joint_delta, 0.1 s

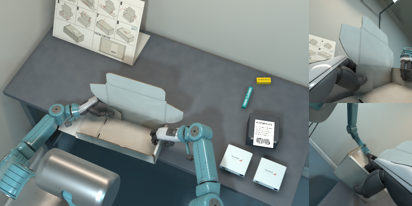R joints 70 15 -55 63 98 -74 -69, 551 -5 837, -3 25 -97, -18 95 25, 17, tips 15 34 123, 21 66 125, 4 66 124. L joints 25 36 -13 76 134 -46 -51, 574 240 838, 23 -89 -39, -83 3 -55, 0, tips 23 -46 121, 20 -62 126, 5 -53 123. Torso joints 232. Base. Camera -143 -414 2454, 44 28 -85, 51 -86 -1

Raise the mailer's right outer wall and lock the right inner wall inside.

R533481457507446490556503t500499500i500502500m500502500 L497500502501501496496500t490480489i500522491m500503498 B500500500
